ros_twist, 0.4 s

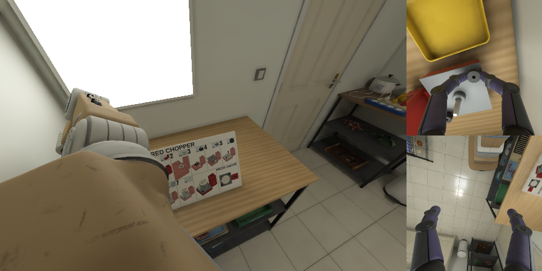R 410 -138 560, 0 0 -100, 0 100 0, 126, tips 0 -74 146, 0 74 147. L -128 668 59, 0 0 -100, -89 45 0, 19, tips 0 17 146, 0 -18 146. Base. Head 57 40. Camera 58 76 722, 41 64 -65, 84 -54 0

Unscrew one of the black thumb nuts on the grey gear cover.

right_twist: {linear: {x: 0.000, y: 0.000, z: 0.000}, angular: {x: 0.00, y: 0.00, z: 0.00}}
right_gripper: {position: 0.126}
right_thumb: {thumb_x: 0.000, thumb_y: 0.000, thumb_z: 0.000}
right_index: {index_x: 0.000, index_y: 0.000, index_z: 0.000}
left_twist: {linear: {x: -0.001, y: 0.000, z: 0.000}, angular: {x: -0.01, y: -0.01, z: 2.18}}
left_gripper: {position: 0.004}
left_thumb: {thumb_x: 0.000, thumb_y: 0.000, thumb_z: 0.000}
left_index: {index_x: 0.000, index_y: 0.000, index_z: 0.000}
cmd_vel: {linear: {x: 0.000, y: 0.000}, angular: {z: 0.000}}
head: {pan: 0.00, tilt: 0.00}
